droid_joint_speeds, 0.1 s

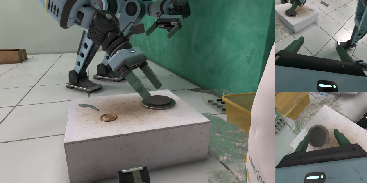R joints 53 45 -51 76 -11 -18 -112, 540 -368 151, 67 7 -74, 12 -99 1, 83. L joints 39 8 -18 96 63 -85 93, 373 20 274, -22 -82 -52, -97 22 7, 110. Torso joints 41. Camera 773 -813 310, -50 81 -31, 85 52 -2

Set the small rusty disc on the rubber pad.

[-0.65, -0.28, 0.96, 0.23, -0.54, -0.76, 0.70, 0.49, 0.00, 0.00, 0.00, 0.00, 0.00, 0.00, 0.00, 0.00, 0.001]
